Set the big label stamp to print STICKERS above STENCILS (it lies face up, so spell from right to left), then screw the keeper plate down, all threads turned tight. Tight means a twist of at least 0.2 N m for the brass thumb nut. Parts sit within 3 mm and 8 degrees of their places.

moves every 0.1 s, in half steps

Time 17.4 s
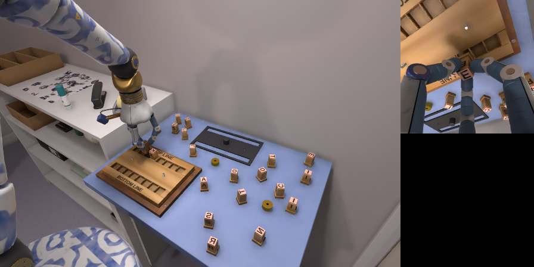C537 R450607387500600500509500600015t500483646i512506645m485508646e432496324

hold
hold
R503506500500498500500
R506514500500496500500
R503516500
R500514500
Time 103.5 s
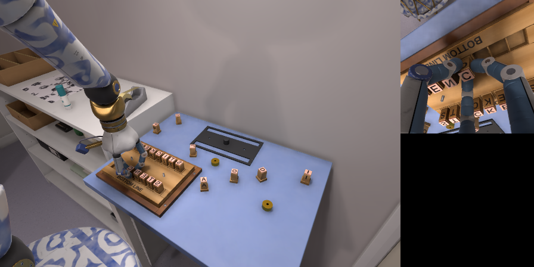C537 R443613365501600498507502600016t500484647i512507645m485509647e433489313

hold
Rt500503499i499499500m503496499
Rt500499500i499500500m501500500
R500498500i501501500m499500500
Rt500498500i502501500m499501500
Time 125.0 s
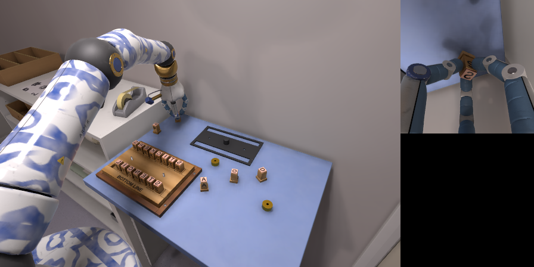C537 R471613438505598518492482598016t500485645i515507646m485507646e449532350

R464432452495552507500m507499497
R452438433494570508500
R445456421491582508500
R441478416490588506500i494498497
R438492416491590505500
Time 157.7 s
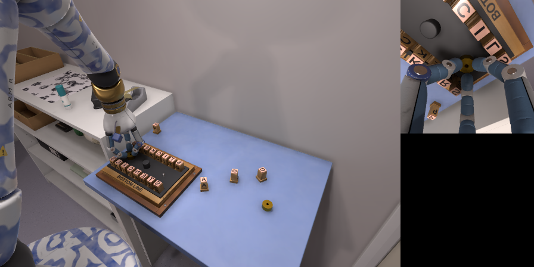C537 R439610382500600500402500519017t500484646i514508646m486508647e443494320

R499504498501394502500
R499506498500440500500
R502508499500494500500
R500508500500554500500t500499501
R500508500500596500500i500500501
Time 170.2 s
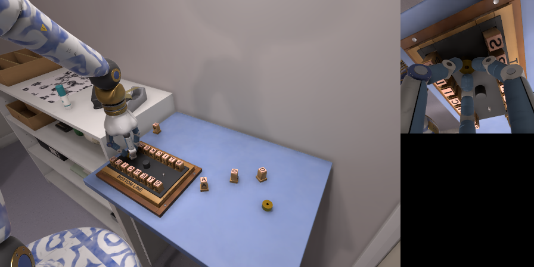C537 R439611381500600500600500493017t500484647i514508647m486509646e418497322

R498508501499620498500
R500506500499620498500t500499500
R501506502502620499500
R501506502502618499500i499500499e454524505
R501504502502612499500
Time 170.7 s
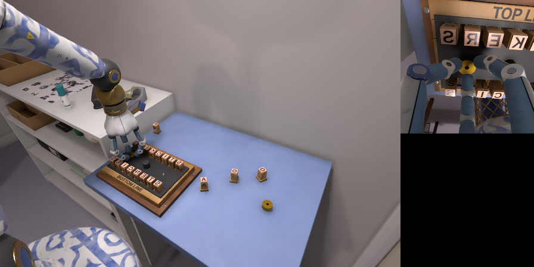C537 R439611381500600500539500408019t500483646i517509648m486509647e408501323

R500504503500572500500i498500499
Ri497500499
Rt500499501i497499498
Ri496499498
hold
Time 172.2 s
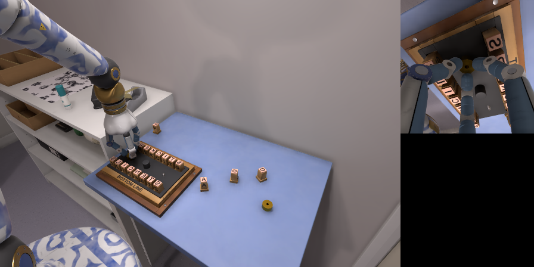C537 R439610382500600500599500515017t500484647i515508646m486508647e418496322

R500500500498386501500
R500500500498386501500
R500500500500386500500
R500500500500386500500
R500500500498386501500
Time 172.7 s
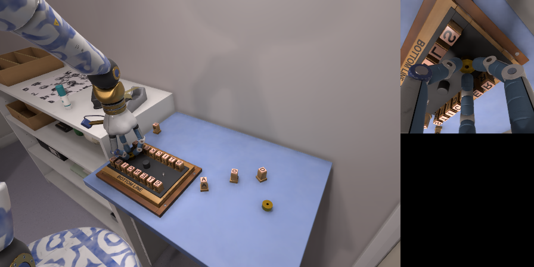C537 R439610382500600500533500594017t500484647i515508646m486508647e427495321

R500500500498386501500
R500500500500384500500
R500500500500386500500e523498499
R500500500498386501500
R500500500498386501500
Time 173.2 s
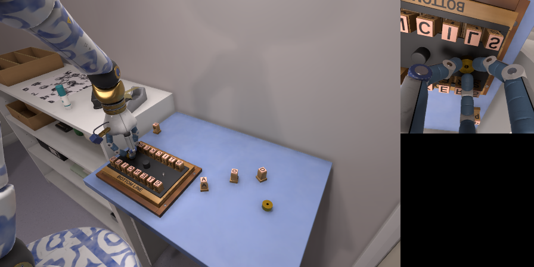C537 R439610382500600500440500580017t500484647i515508646m486508647e435494321

R500500500501386502500
R499500498501386502500t500500499
R499502498500386500500
R500504500500396500500
R500506500498440501500
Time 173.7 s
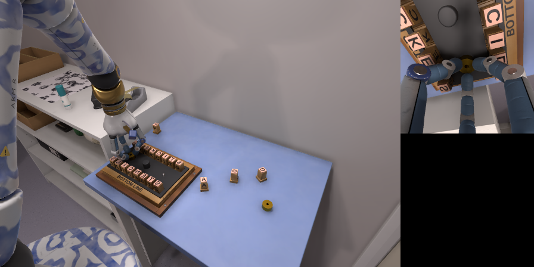C537 R439611382500600500402500482017t500484646i515509646m486508647e443494321

R500510500500494500500e495504507
R500510500500554500500t500499501e478502506
R500510500500598500500
R502510499500614500500
R499510498500618500500m499499500
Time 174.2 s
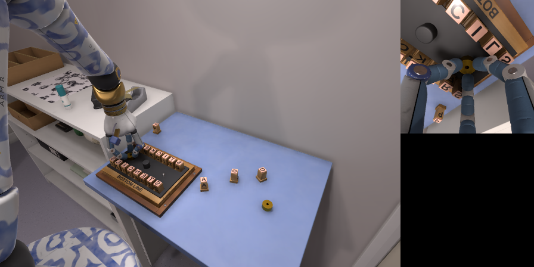C537 R439611382500600501412500547017t500484646i515509646m486509647e438494321

R499510498500620500500t500499502i499499501
R500510500498620501500
R500510500498620501500t500498502i499499501
R500510500500620500500
R499512498500620500500
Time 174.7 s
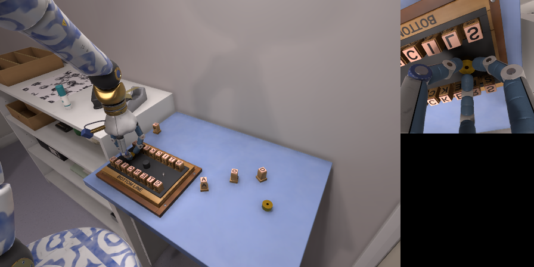C537 R439611382500600500490500600017t500484647i515508647m485509647e431495322

R499512498500620500500m500499500
R500512500499618498500e458510507
R500512500499620498500i499499499m501498500
R500512500502620499500t500497501
R500512500502620499500
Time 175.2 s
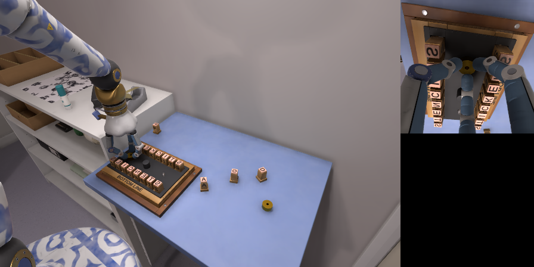C537 R439612381500600500590500544018t500483647i515509646m485509647e422496322

R500510500502620499500
R500510500500618500500i498499500
R500508500500620500500t500502500
R498508501499620498500t500503499m501497499
R498508501500620500500t500504499m501496500e451522508
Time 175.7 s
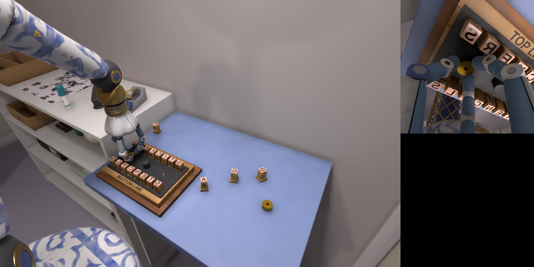C537 R439612381500600500580500440021t500480648i516507647m485511647e413499323

R498508501502620499500t500505498i497501500e453524507
R498504501502620499500t500505498m503494498e457522506
R497502500502612499500t500506497i497501499m501492498
R496502501502572499500m498489498
Rt500507497m496487498
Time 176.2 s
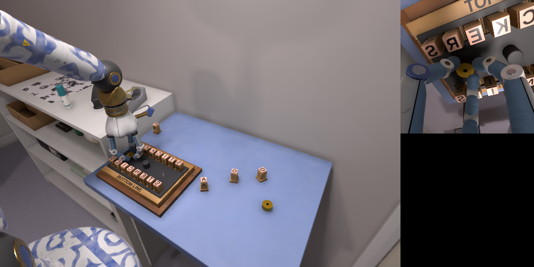C537 R439613381500600499509499400020t500480648i514509647m491516647e403504325

R497502503
Rt500508497m494485498
Rt500506497i501501499m490486498
R495494504502496499500t500501497i506504499m485488498
R495486504502482499500t500500497i507504500m484487499
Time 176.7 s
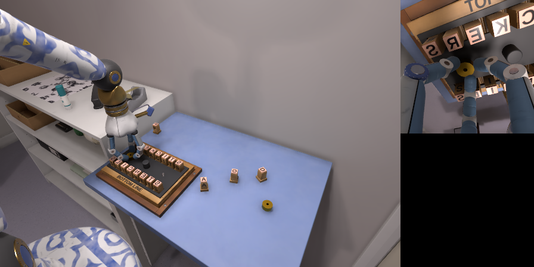C537 R439612381500600499512499401023t500481646i516511646m482508645e403504325

R497488503503448500500i505502500m486490499
R500494500503414500500t500497500i503500501m497502501
R500500500500398500500t500496502m503507502
R498500501500396500500m505508502
R500500500500394500500m502503501
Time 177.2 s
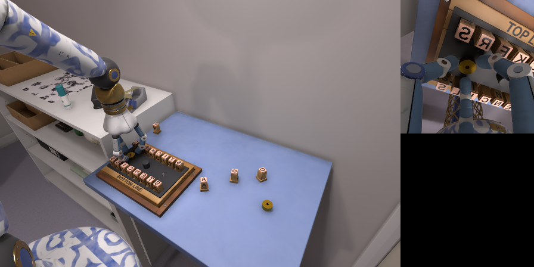C537 R439611382500600500582500443031t500477646i521512647m479510647e411499323

R502500499500392500500m502502500e529488496
R500500500498396501500
R498500501498394501500m501501500
R500502500500394500500
R500502500500394500500
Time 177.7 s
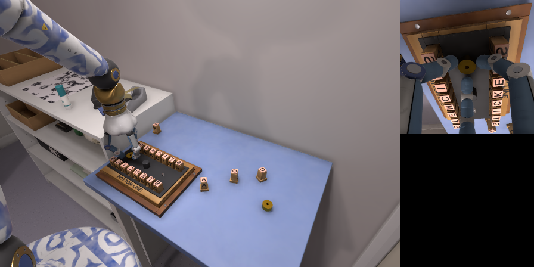C537 R439611382501600500592499539030t500477647i520511647m480512647e419496322

R500500500498394501500
R502500499498394501500
R500500500498394501500
R500502500498402501500
R500508500500438500500e511502504
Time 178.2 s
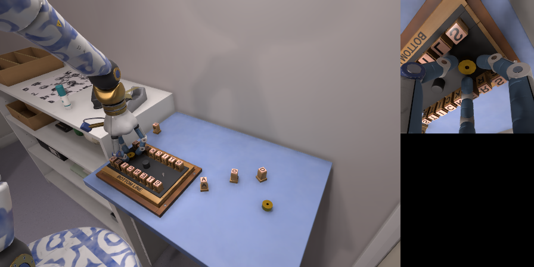C537 R439611382500600500523500597031t500477647i520511647m480512647e428495322

R500512500e498504507
R499514498e498506507
R500514500e501506507
Rm499503500e500504506
hold
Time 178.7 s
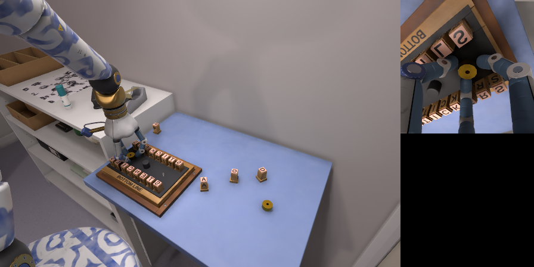C537 R439614381501600500519500598028t500477646i520511647m482508646e427496323

Rm497505501
Rt500499500m497506501
hold
Rt500500501i498500500
R501502502t500504501i495498500m498503502
Rt500504500m498503501
Rt500506500i495497500
Rt500506500i499499500
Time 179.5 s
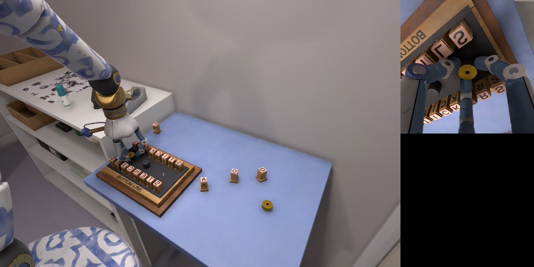C537 R439614381501600500519500598023t500482647i517510647m481509646e427496323

Rt500502499i497498498m502501500
Rt500508496i488493494m511496496
Rt500514492i480488489m518491491
Rt500517490i478487486m520490488
R501500502500512500500t500517491m519490489
R501500502500526500500i479488487
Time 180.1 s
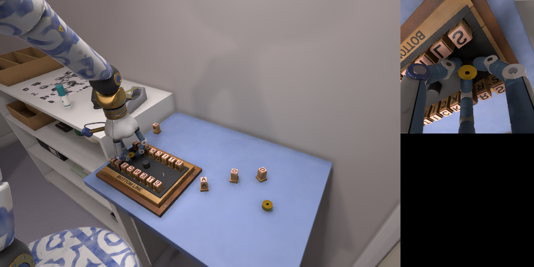C537 R439614381501600500522500597019t500483646i516508646m484508645e427496323

R501500502500534500500i478489487
R501500502501538502500i478490487
R501500502501538502500
R501500502500536500500i476493487m516487490
R500500503499534498500
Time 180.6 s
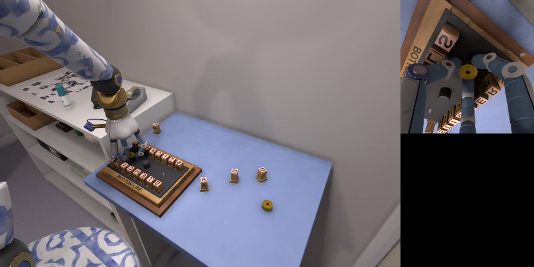C537 R439614381500600500552500586019t500483646i518505646m485510645e425496323

R501500502500530500500i474496487m515485490
R500500500502528499500
R500500500502526499500
R500500500500522500500
R501500502500520500500t500516492i475496487m517485488
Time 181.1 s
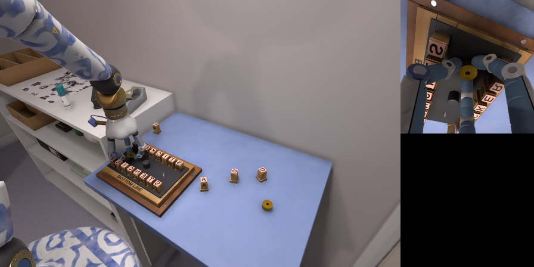C537 R439614381500600500571500571019t500483646i517506646m484509646e423497324

R501500502500516500500
R501500502502514499500i475498487m517485488
R501500502502512499500
R503498500500510500500
R503498500
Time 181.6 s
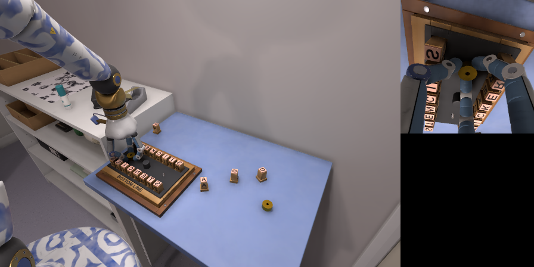C537 R439614382500600500579500562019t500484646i516507646m482508646e422497324

hold
Ri475498488
hold
hold
hold
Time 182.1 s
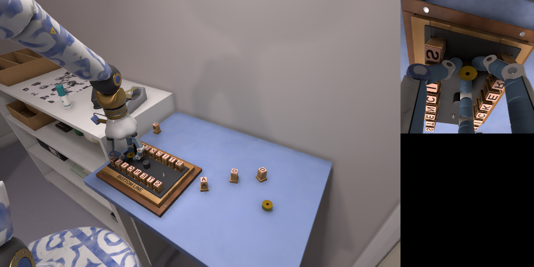C537 R438614382500600500579500561019t500484646i515507646m482508646e422497324

Rt500510495i484496492m513490492
Rt500502499i496500499m503498499
Rt500499500i500501500m499500500
Rt500499500i501501500m499501500
Rt500499500i501502500m498501500
Rt500498500i501502500m498501500
R500500500t500499499
Rt500499499m500500499
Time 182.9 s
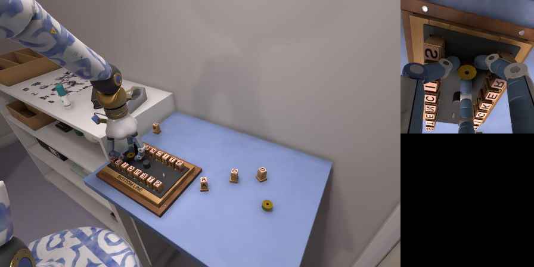C537 R439614382500600500579500561026t500480646i519509647m479510646e422497324

R500500500500488500500m501499499
R499500498500450500500m501499500
R500500497500414500500
R500502497500400500500
R502502499500410500500e518498500
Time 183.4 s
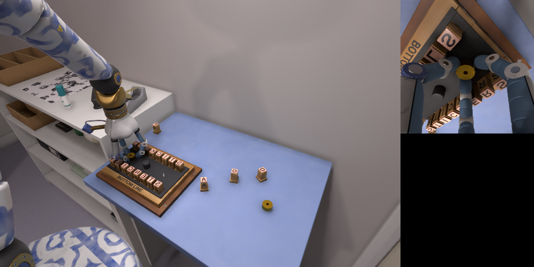C537 R439614382500600500529500596026t500479646i519509647m480508646e427496323

R502502499500448500500
R500500500500484500500
Rm501503500
hold
Rt500502501i496499500m500505501
Rt500503501i495499500
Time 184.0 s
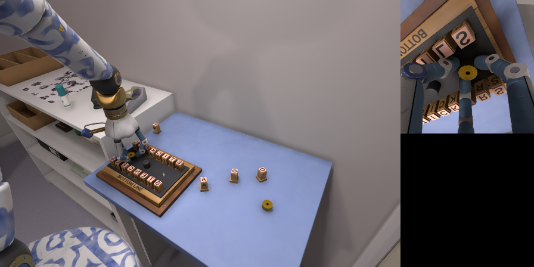C537 R439614381500600500515500599024t500480646i517509647m480507646e428496323

Rt500503501
Rt500505500i500501500
Rt500501499i497499499m502503500
Rt500507496i489494494m511498496
Rt500513493i481489489m518493491
Rt500516491i477487485m522490488
R501500502500504500500t500516492i477488486
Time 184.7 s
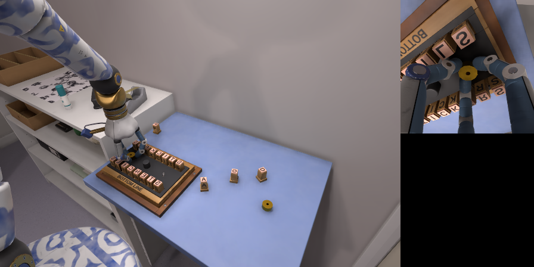C537 R439614381500600500515500599019t500484645i516508646m482507645e428496323

R501500502500518500500m520492489
R501500502500532500500i477489487m520492490
R501500502500536500500m519492490
R501500502500536500500i476491487m519490490
R501500502500536500500
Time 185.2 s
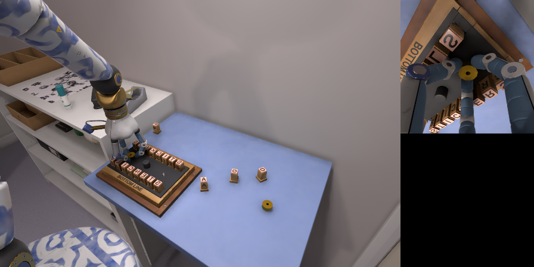C537 R439614381500600500542500591019t500484646i517504646m484509645e426496323

R501500502500534500500i475494487m517488489
R501500502502532499500
R501500502502530499500i473497487m516485489
R501498502500528500500i473499487m515484489
R501500502500524500500
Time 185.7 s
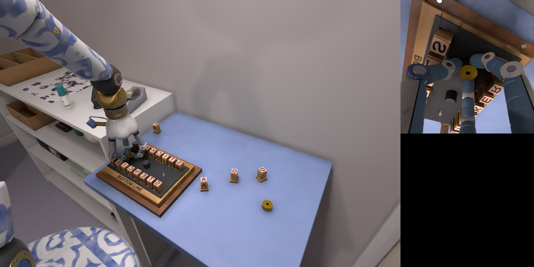C537 R439614381500600500565501576019t500484646i517503646m485510645e424497324

R501500502502522499500i472500487m514482489
R501498502502518499500i472501487
R501498502500516500500
R501500502500514500500t501515492i472502487m514481488
R501500502502512499500
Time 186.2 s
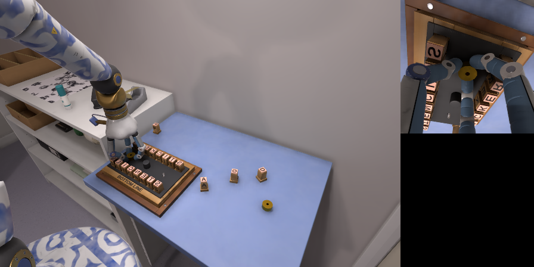C537 R438614382500600500574500567019t500484646i516503646m483509645e423497324

R503498500502510499500t501515492i472503487m515480488
R503498500500506500500
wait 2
Rt501510496i481500492m512490493
R504496499t500502499i495500499m503497499
Rt500499500i501500500m499500500
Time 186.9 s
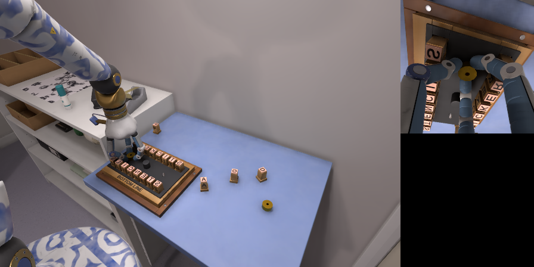C537 R438614382500600500576500565020t500483646i516504646m481508646e422497324

Rt500499500i501501500m499500500
Rt500499499i500502499m498501499
Rt500499499i500503499m497501500
R500496500t500494499i505507499m495504500
R500490500t500492500i506509500m497504501
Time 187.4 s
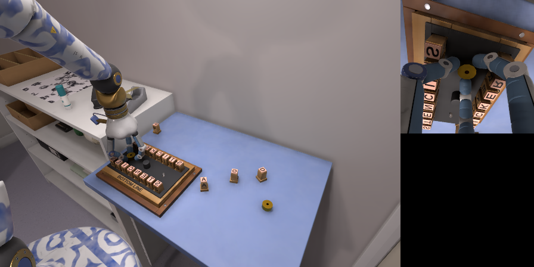C537 R439614382500600500577500564028t500479645i519507646m478510646e422497323

R502478499t500493501m499503501
R509468495t500497501i502503501
R529466485
R554470474m500501500
R583482462
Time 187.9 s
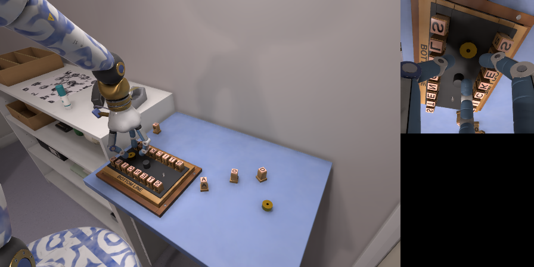C537 R445606379500600500577500564038t500473646i524513647m477513647e426492318

R602494453
R611500448
R613500447
R613500447e541500496
R610500450e540502500
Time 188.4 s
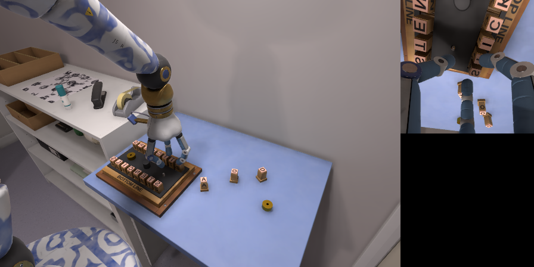C537 R475606365500600501577500564038t500473646i524513647m476513647e438490315

R610500450e545504500
R611500448e549508502
R613500447
R611500448
R613508447
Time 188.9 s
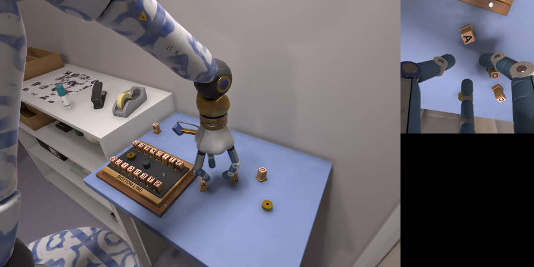C537 R506606350500600500577500564038t500473646i524513647m476513647e453493315

R611520448
R607536452
R597546456
R569538467
R543524479
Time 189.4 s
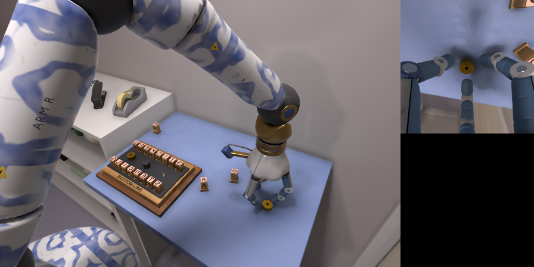C537 R532615338499600500576500564038t500473646i524513647m476514647e471502317

R519512491
R506504498
hold
R498498501500500500500
hold
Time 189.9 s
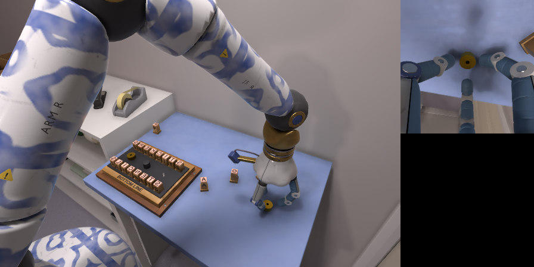C537 R535616337500600500576500564038t500473646i524513647m476514647e473503317

R500500500
R500502500t500502500i497499500m502499500
R500508500t500508500i493496500m507496500
R500516500t500507500i494497500m506497500
R500522500t500504499i495497498m506497498
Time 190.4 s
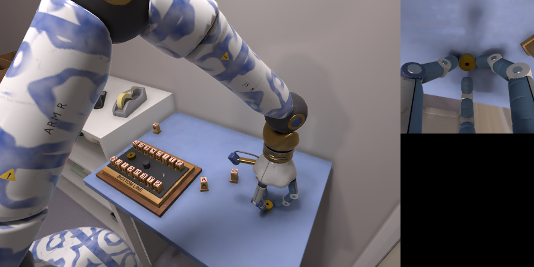C537 R535617337500600500576500564030t500477646i520511647m480512647e474504318

R500524500t500501500i498499500m502499500
R500520500t500504500i496498500m504498500
R500512500t500499501i501501501m503498501
R500506500t500501500i499500500m501499500
R500502500t500504498i494496497m506497497e495504507
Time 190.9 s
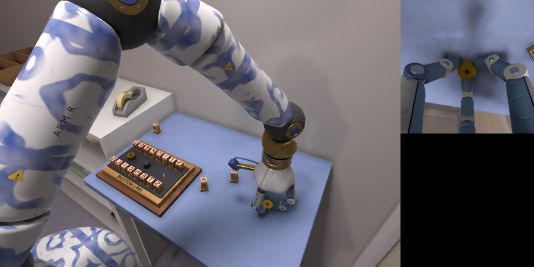C537 R535622337500600500577500564023t500479647i517510647m484509647e476506319

R497488500t500509496i489493494m510495494
R490470504i489494494
R469444511500496500500t500507497i491495496m507496496
R446428520500494500500
R420432530500492500500t500507497i491495496m508495496
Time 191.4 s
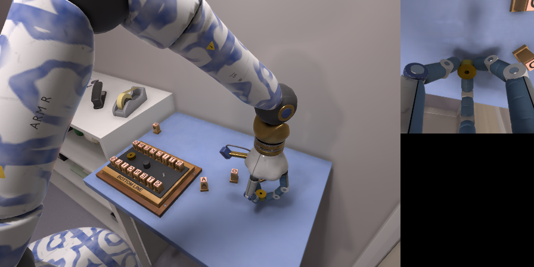C537 R528612339500600500575499566021t500481646i516509646m485509646e467499317

R404450536500490500500t500508496i489494494m509494495
R395474538498488501500t500509496i488493494m511493495
R391490539498488501500t500510496m511493494
R392498541498488501500
R391500539500488503500
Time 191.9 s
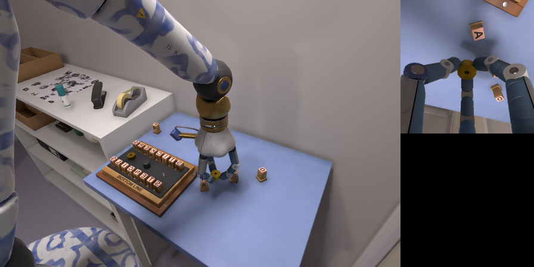C537 R500605350501600500567499574020t500481646i516509646m485509646e450490312

R391502539501488502500
R394504539500488500500
R400506537498488501500
R411508532500490503500
R435506522501494502500
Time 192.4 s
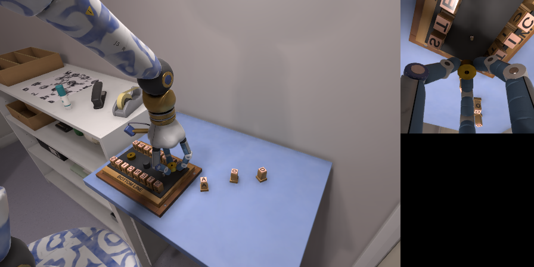C537 R474606359501600500560500580020t500481646i516509646m485509646e439488311

R459504514501496502500
R482502507
hold
hold
hold
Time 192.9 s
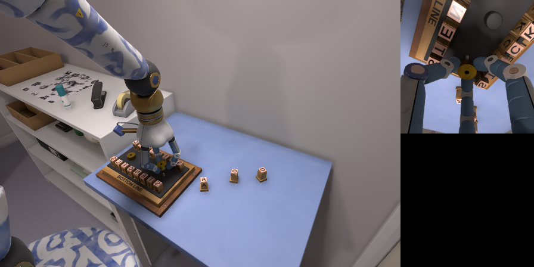C537 R467607362500600500558500582020t500481646i516509646m485509646e438488311

R500498500
R500500500
R500506500
R500510500i488492493m511494494e495504512
R500512500
R500512500
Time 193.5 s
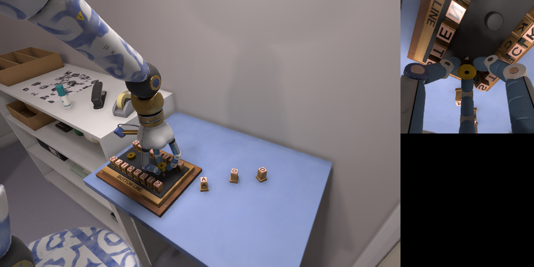C537 R467609362500600500558500582020t500481646i516509646m485509646e437489313

R502510499
R500510500
R500510500
R500510500
R502510499
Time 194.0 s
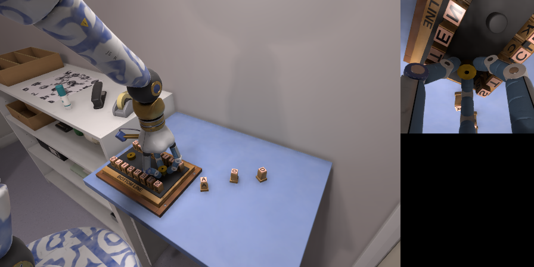C537 R467612362500600500558500582020t500481646i516508646m485509646e437490315

R502510499
R500506500
hold
R500500500
hold
Rt500508496i491494495m508495496
Rt500503499i496498499m503498499
R500498500t500499500i501500500m499500500
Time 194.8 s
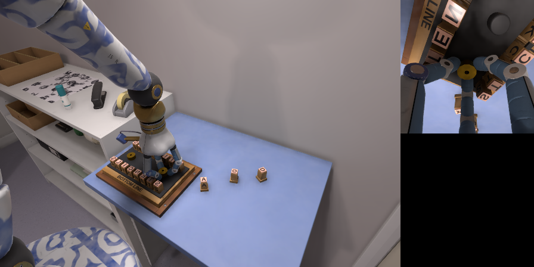C537 R467613362500600500558500582021t500481646i516509646m485509646e438491316

Rt500499500i501501500m499501500
Rt500498500i501501500m499501500
Rt500498500i501501500m499501500
hold
R500496500
R500492500
